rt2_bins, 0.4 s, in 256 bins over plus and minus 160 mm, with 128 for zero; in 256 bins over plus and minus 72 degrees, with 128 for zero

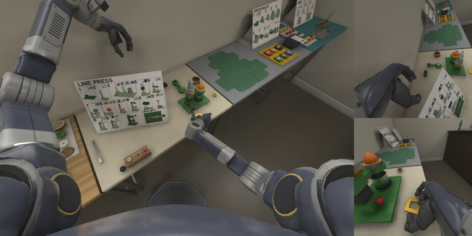R 552 -140 4, 64 19 -75, 30 -95 0, 32, tips 16 14 108, 16 80 109, 6 44 74, -10 40 66, -21 39 59. L 661 231 367, -15 -19 -97, -93 36 8, 42, tips 15 -19 124, 24 -75 125, 6 -75 125, -10 -41 66, -22 -39 60. Base. Head 0 58. Camera 101 1 701, 53 0 -85, 0 -100 0

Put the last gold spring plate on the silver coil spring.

0 128 128 128 128 128 128 188 129 132 126 129 124 126 128 128 128 128 128 128 128 128 128 128 128 128 128 128 128 144 128 128 128 128 128 128 128 128 128 128 128 128 128 128 128 128 128 128 128 128
